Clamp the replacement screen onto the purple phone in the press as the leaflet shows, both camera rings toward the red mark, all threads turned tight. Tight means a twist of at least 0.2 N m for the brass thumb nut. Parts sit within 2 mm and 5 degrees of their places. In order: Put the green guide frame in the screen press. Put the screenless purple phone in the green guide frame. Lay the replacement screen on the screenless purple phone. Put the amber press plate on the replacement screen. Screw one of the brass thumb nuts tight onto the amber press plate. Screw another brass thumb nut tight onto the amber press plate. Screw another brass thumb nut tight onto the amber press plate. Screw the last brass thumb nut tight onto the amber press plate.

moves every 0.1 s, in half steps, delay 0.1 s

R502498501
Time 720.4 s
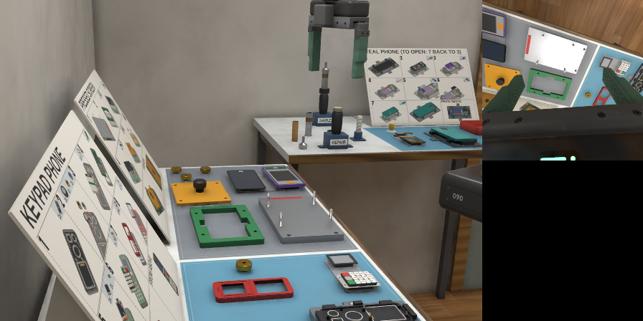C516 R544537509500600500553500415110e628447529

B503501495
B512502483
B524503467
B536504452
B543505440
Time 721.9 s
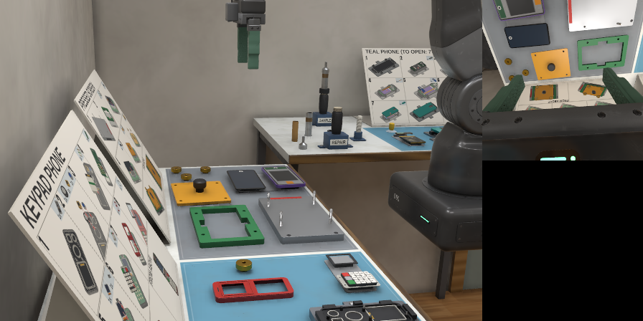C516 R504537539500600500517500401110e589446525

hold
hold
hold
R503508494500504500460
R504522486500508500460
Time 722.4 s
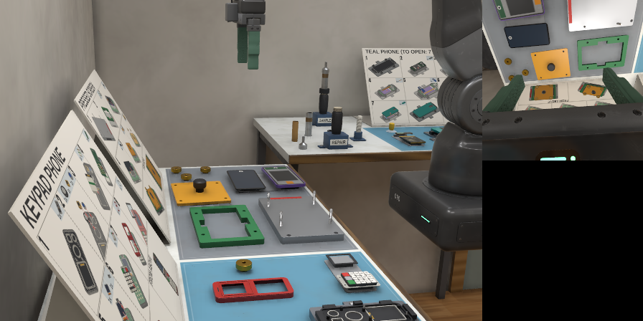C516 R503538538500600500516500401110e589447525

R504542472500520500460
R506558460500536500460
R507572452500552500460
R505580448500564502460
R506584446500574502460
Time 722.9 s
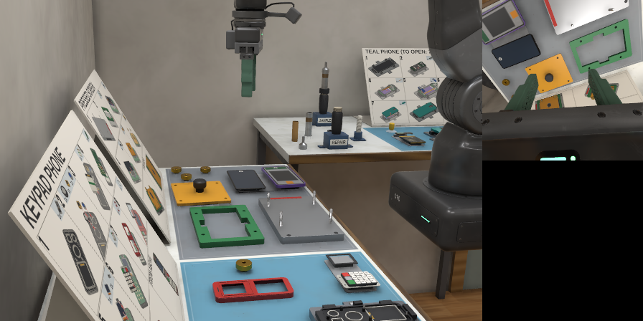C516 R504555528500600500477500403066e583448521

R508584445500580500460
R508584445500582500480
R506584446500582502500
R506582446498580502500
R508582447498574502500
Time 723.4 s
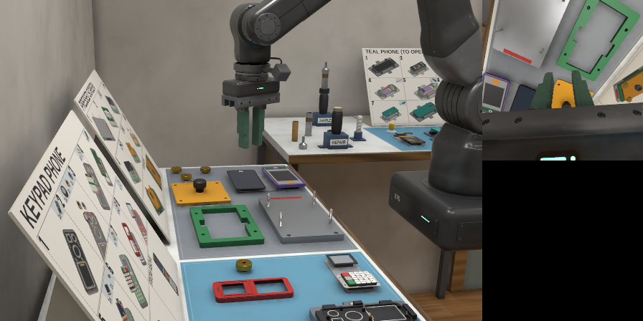C516 R506579512500600500416501445024e571454513

R507586452500562502500
R506588460500550500500
R504582474498530500500
R504570488498512502500
R502548498
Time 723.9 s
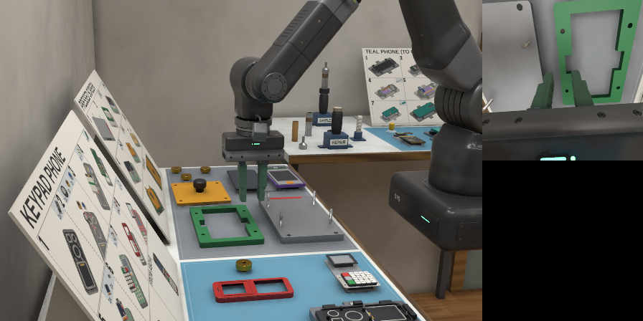C516 R506602503500600500402500481024e556465504

R502528500
R502512500
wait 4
R502498502
hold
hold
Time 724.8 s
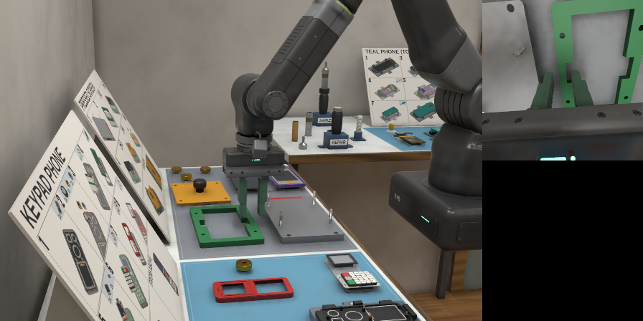C516 R507605503500600500402500481024e554467503

R502498500
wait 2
R502506500
R502516500
R502520500
R502518500
R502512500
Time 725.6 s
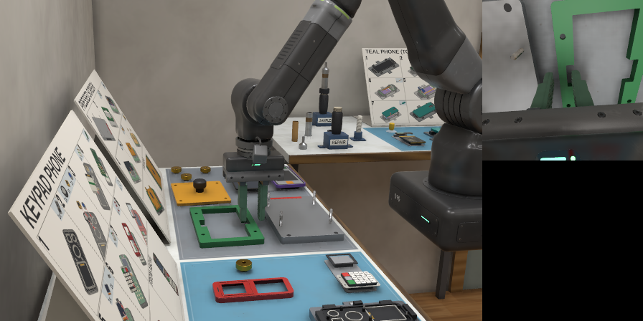C516 R507609503500600500402500481024e551469502

R502508500
hold
hold
R502498502502500500475
hold
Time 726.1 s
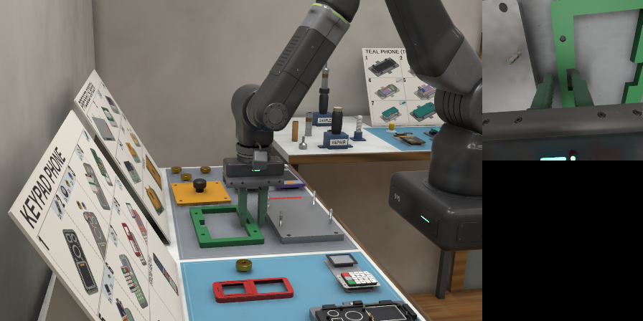C516 R507610503500600500402500481024e550470501

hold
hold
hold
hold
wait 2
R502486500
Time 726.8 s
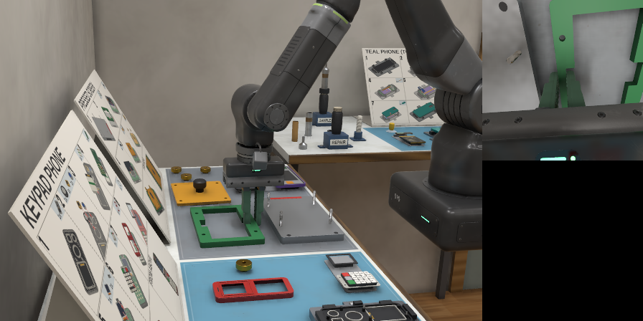C516 R507610503500600501402500481010e550470501

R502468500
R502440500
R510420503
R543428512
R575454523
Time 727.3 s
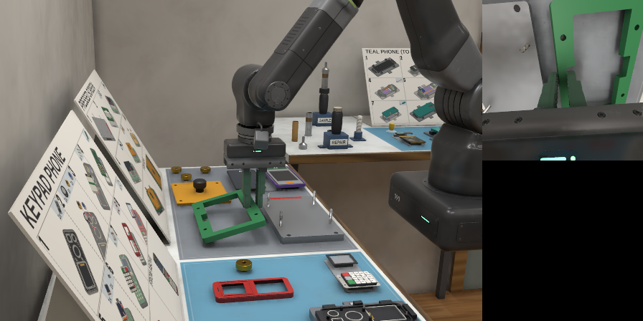C516 R509597504499600501402500481013e563460506

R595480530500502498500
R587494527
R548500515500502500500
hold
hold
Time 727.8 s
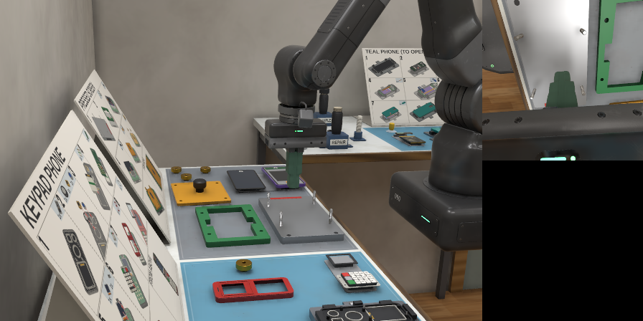C516 R527593509500600501402500482000e573454509

hold
R500498500500500500525
R490498497
R475500492
R450502485500498500500
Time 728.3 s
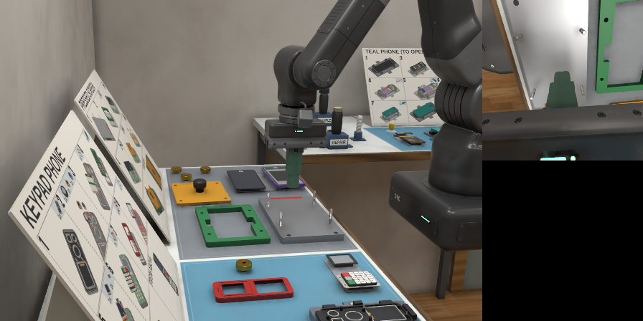C516 R525593509500600501402500482000e572455508

R430506478
R434524478498498500500
R452542485
R473540492
R492528499
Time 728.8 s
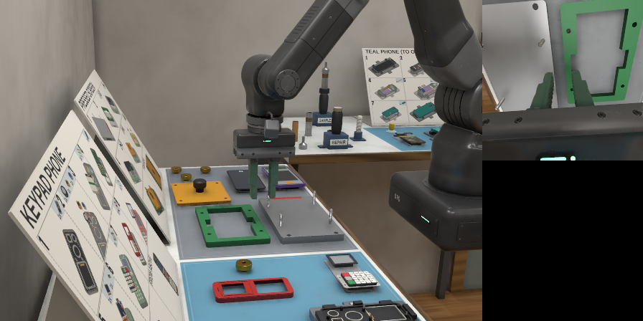C516 R510599504501600500402501481025e558463504

R502512500
hold
hold
R502500502
hold
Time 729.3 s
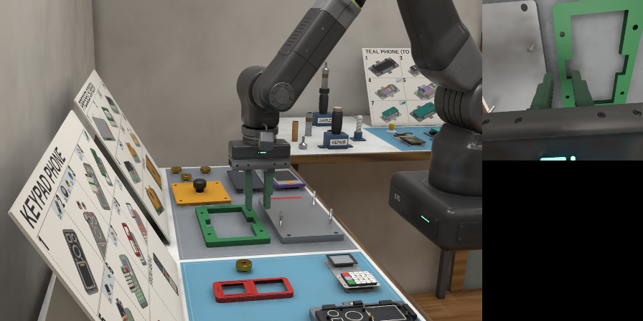C516 R509602504500600500402500481025e557464504

R502506500
R502514500
R502526500
R502532502
R502526500
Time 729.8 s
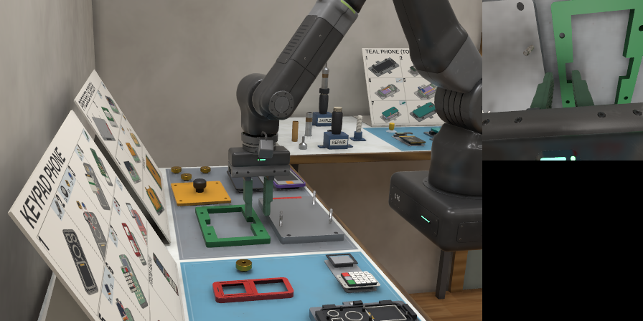C516 R509607504500600500402500481025e553467503

R502518500
R502510500
R502506502
hold
R502500500
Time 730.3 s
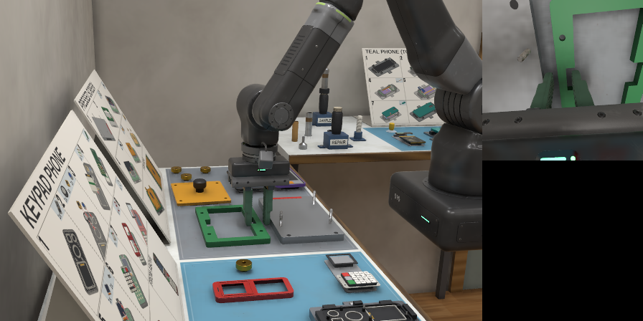C516 R509611504500600500402500481025e551469502

R502500500500500500475
hold
hold
hold
hold
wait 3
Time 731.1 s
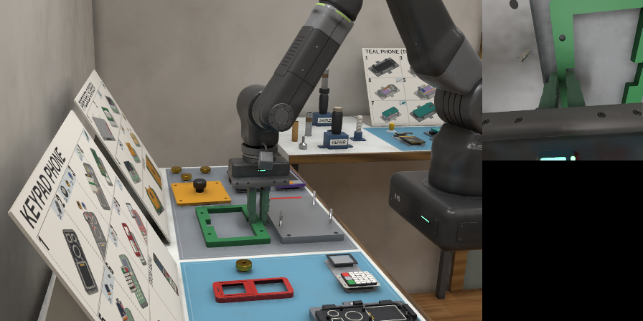C516 R509611504500600500402500481010e551469502

R502486500
R502470500
R502444500
R508424503
R537428511
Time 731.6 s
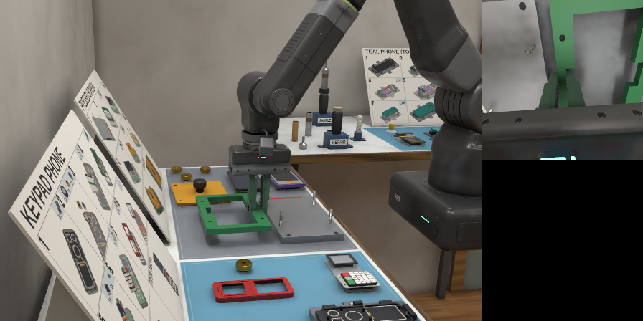C516 R510600504500600500402500481010e559462505

R568448522500502500500
R589474529
R597494530500502500500
R591502529
R579502526
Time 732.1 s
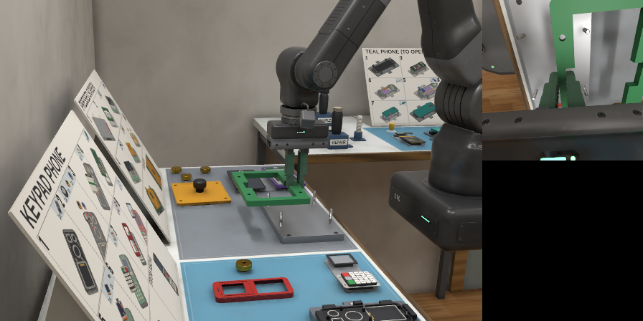C516 R532594511500600500402500482010e575453510

R556500518
R533498511
R516500504
hold
hold
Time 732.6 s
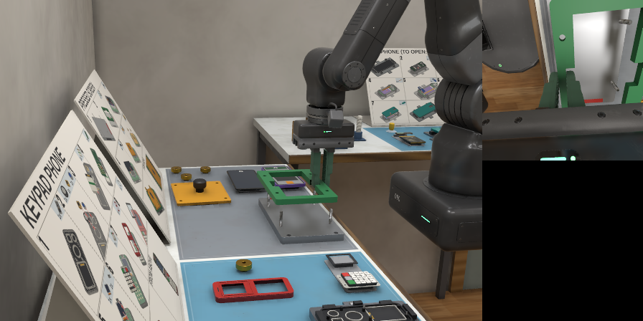C516 R541594514500600500402500482010e579451511

hold
R504504499
R508512497
R511516495
R511518495
R508516497500502502500
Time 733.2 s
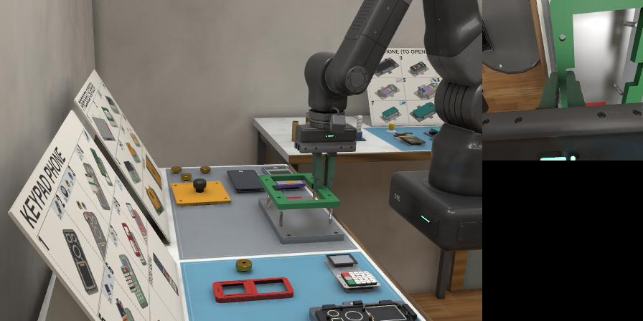C516 R542597513501600500402501482010e576452509

R504512499
R502510500500500500500
R502512500
R500514500
R502518500
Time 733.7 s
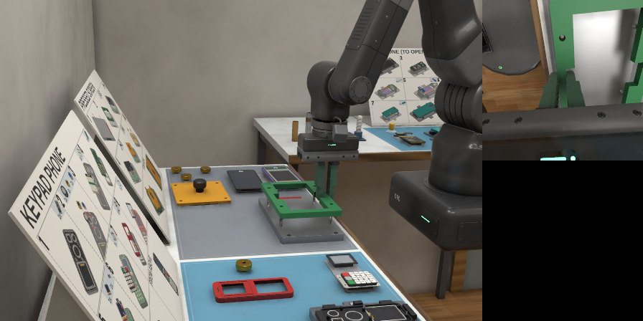C516 R543601513500600500401500483010e572455507

R502524500
R502528500
R500520502
R500510502
hold
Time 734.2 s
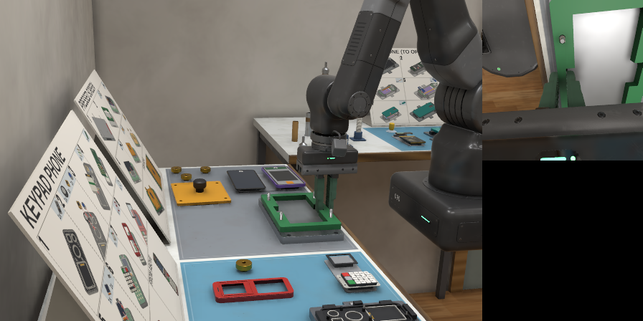C516 R543607513500600500401500483010e565459504

R502500500
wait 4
R500502500
hold
hold
R502502500500500500511
hold
hold
hold
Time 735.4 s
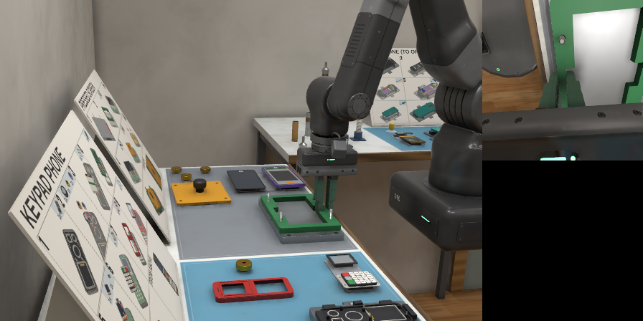C516 R543607513500600500402500483010e565459504

hold
hold
hold
hold
R500488500
R500472502
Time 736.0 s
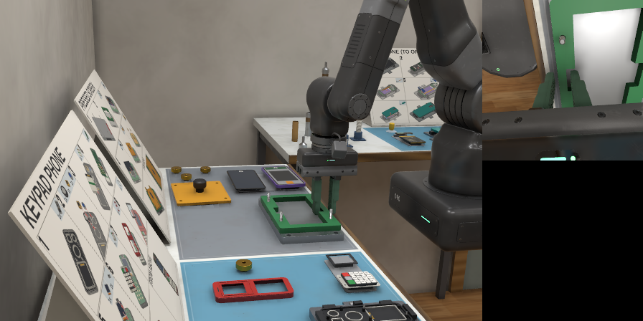C516 R543607513500600500402500483021e566459504

R501446508
R497430520500500500540
R489444551500500500540
R478470584500498500540
R471490601500498500540
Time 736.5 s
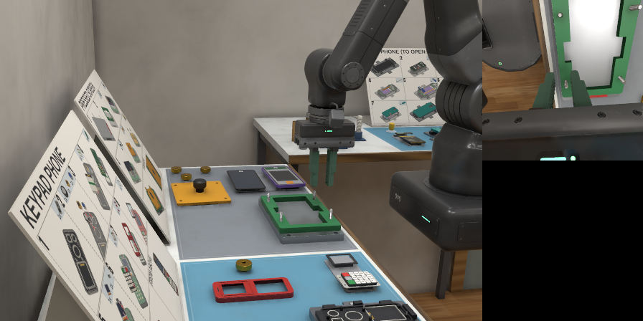C516 R540593523500600499402500482029e578451516

R473498605502498500540
R473500605502496500533
R473500605
R473500605502498500500
R473500605502498500500
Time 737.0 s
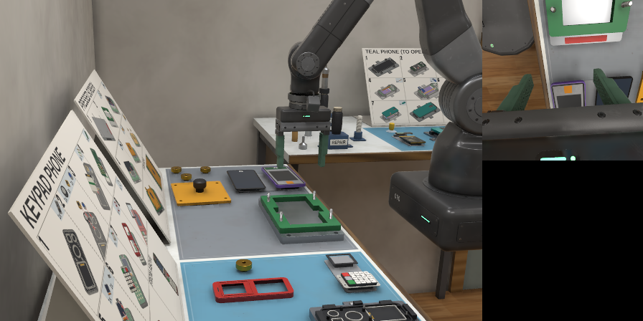C516 R533593552500600499402500480084e572453531

R473504605502498500500
R475510600502498500500
R481534574
R489556545
R495552520
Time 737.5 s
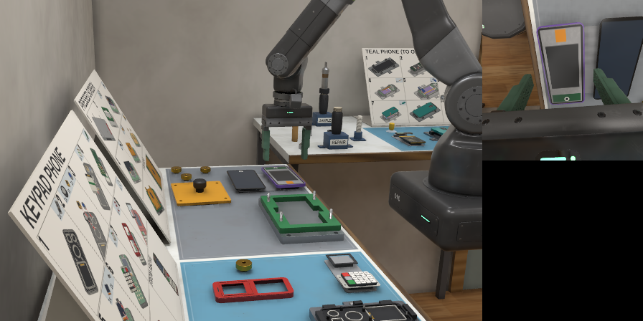C516 R527600574500600499402500479084e562460545

R499532506
R502514498
hold
hold
hold
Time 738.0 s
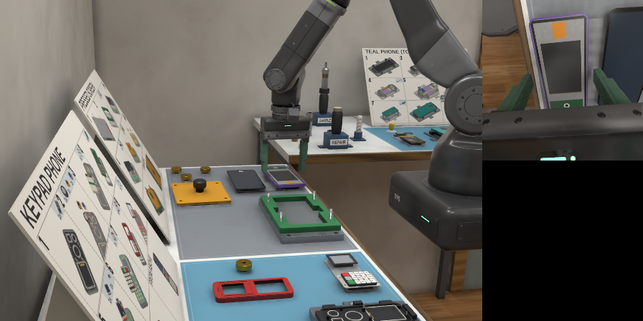C516 R527604575500600500402500479084e558463547

hold
hold
R500498498
hold
hold
R502498498
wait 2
R500504498
R501510496
R502514498
R502512498
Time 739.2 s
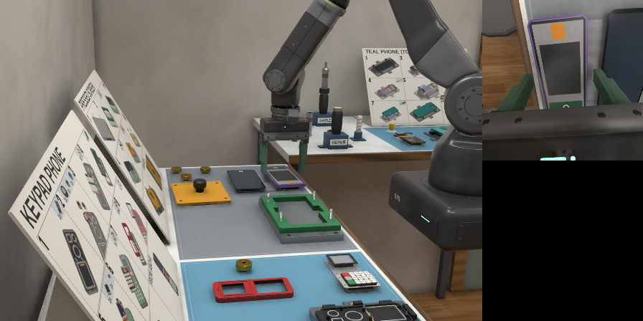C516 R527606574500600500402500479084e556464547

R502508498
R502506498
hold
hold
R500498498502498500479
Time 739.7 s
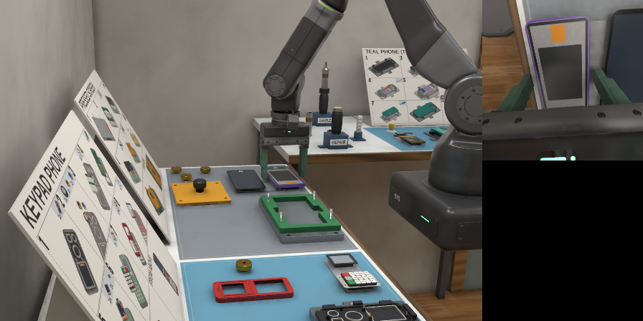C516 R527608574500600500402500479084e555465547

hold
R502500498500500500500
hold
R502500500
hold
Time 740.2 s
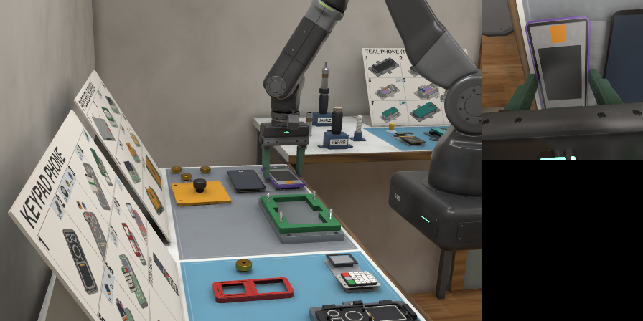C516 R527608574500600501402500478071e555465547

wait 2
R502486498
R502470498
R503444496
R502426486
R505436450
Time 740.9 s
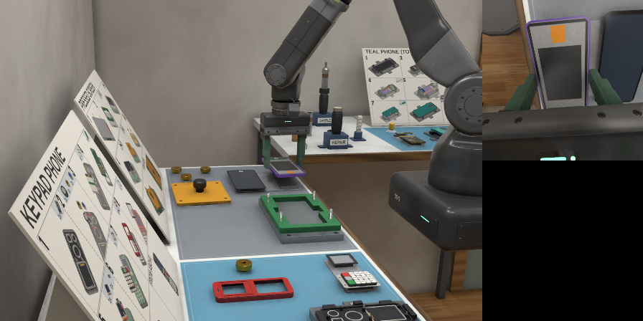C516 R527597573500600500402500478071e564459543

R508462416502502498500
R507484398503502496500
R508496392503502496500
R508500392500504498500
R508500392500504498500
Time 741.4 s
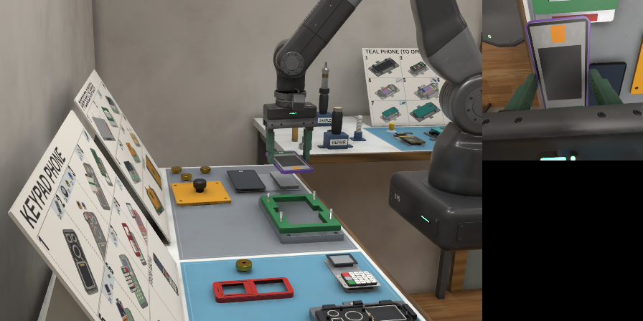C516 R528592547502600503402503480071e570454527

R508498392500502498500
R508498392500502498500
R508500392500502498500
R507504396500502498500
R506526418
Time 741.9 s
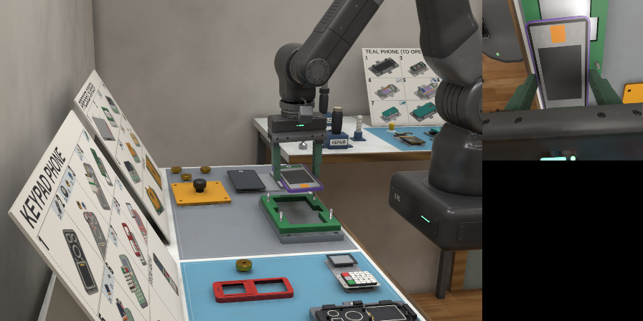C516 R530593518505600505402505483071e573454512

R504546446
R501546476
R501530494
R502514500500500500500
hold
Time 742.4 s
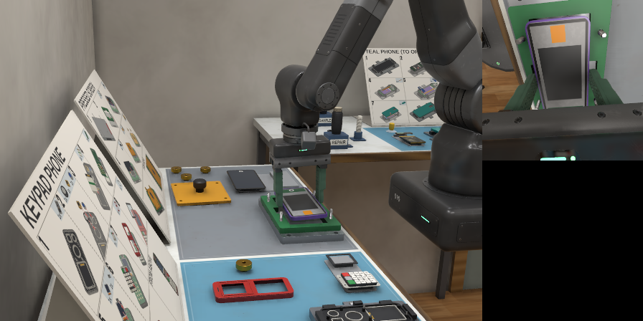C516 R530602510505600505402506483071e565459505

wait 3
R502498502
hold
R502498502
hold
hold
R500504500
R500510500
R500508500
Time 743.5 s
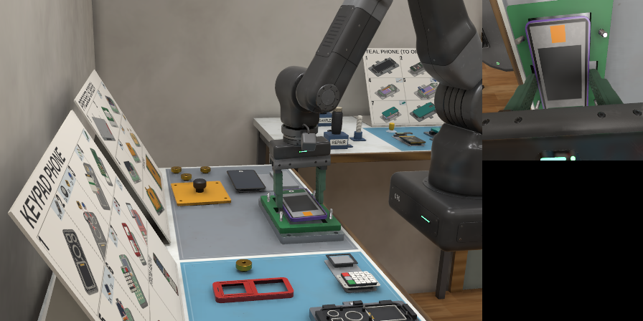C516 R530603510505600505402506483071e564460504

R498502498
R499500496
R501500496498500502500
R500502500495500503500
R502502502495500507500
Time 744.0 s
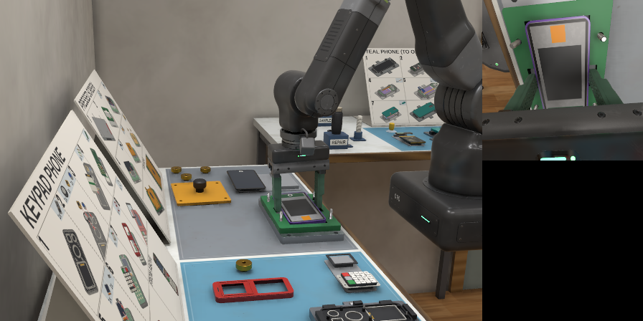C516 R530604510504600504402505483071e563460504

R502504502
R502504500497500504500
R502508500
R504508503
R502506502
